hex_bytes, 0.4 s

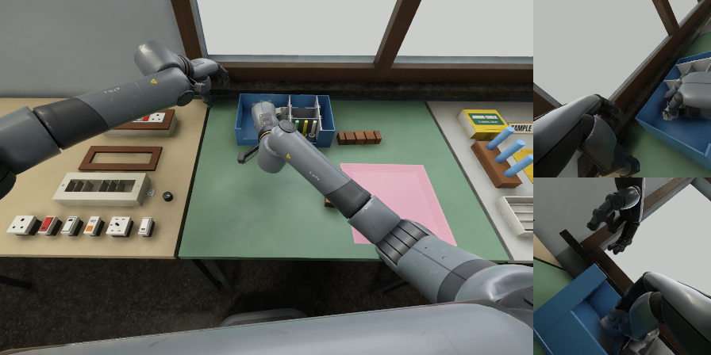R -16 528 602, 3 66 75, -21 -73 65, 0, tips 17 35 124, 24 52 125, 6 51 124, -13 41 60. L -148 447 609, 11 97 22, -43 25 -87, 64, tips 17 -7 124, 27 -87 124, 6 -87 125, -13 -40 67. Base. Camera 1363, 0 83 56, 100 0 0

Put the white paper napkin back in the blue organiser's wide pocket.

96B77C7C19BD8AC8FAFFF800800800800800800800800800800800800800800800800800800548800800800800800800800800800800800800800800800
